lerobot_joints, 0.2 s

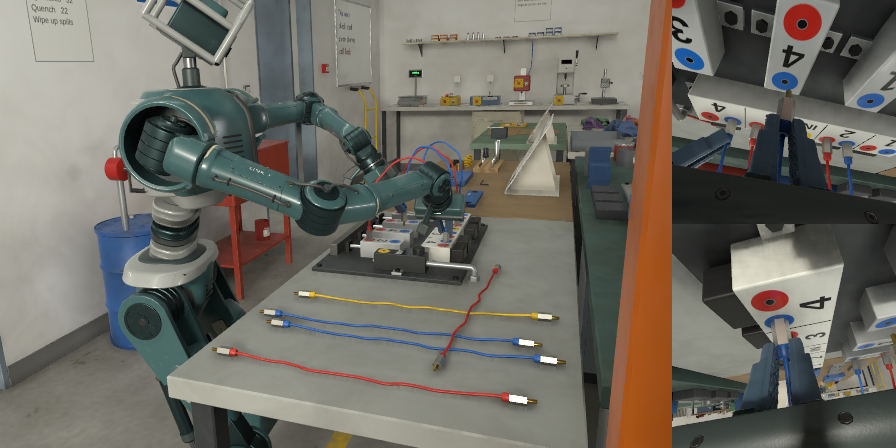R joints 66 4 -65 58 -100 55 146, 591 116 88, 20 67 -71, -96 26 -2, 11. L joints 98 63 -111 123 -124 55 -122, 483 223 116, 55 -14 -82, 25 97 0, 10. Torso joints 419. Base. Camera 481 -1259 469, -11 96 -26, 99 11 -3
{"right_j1.pos": 65.5, "right_j2.pos": 3.8, "right_j3.pos": -65.3, "right_j4.pos": 57.6, "right_j5.pos": -100.2, "right_j6.pos": 55.5, "right_j7.pos": 145.7, "right_grip.pos": 10, "left_j1.pos": 97.9, "left_j2.pos": 62.5, "left_j3.pos": -111.0, "left_j4.pos": 122.8, "left_j5.pos": -124.2, "left_j6.pos": 54.6, "left_j7.pos": -121.7, "left_grip.pos": 9, "t1.pos": 419.1, "forward.pos": 0.0, "left.pos": 0.0, "turn_left.pos": 0.0}

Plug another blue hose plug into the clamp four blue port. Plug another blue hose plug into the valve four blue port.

{"right_j1.pos": 64.7, "right_j2.pos": 1.9, "right_j3.pos": -66.4, "right_j4.pos": 53.3, "right_j5.pos": -100.3, "right_j6.pos": 55.7, "right_j7.pos": 143.8, "right_grip.pos": 0, "left_j1.pos": 97.9, "left_j2.pos": 62.3, "left_j3.pos": -111.0, "left_j4.pos": 122.0, "left_j5.pos": -123.6, "left_j6.pos": 54.2, "left_j7.pos": -122.4, "left_grip.pos": 0, "t1.pos": 417.9, "forward.pos": 0.0, "left.pos": 0.2, "turn_left.pos": 0.0}
